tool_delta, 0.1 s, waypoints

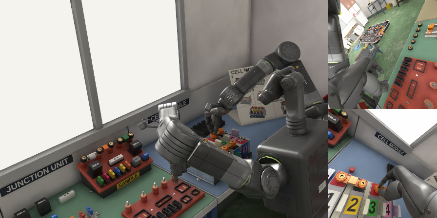R 156 736 1343, 0 100 0, -51 0 86, 0, tips 12 36 124, 16 58 125, 7 44 67, -9 40 59, -21 40 53. L -19 719 1011, 0 100 0, -17 0 99, 20, tips 15 -22 124, 15 -71 126, 7 -43 74, -10 -40 66, -22 -39 59. Base. Camera 1724, -3 41 91, 100 8 0

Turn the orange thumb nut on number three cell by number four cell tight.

R501499505500499585499t503506499i500495498m500500498r499501498l500500499 L501501501501500500501t500500500i500500500m500500499r500500500l501500499 B500500500
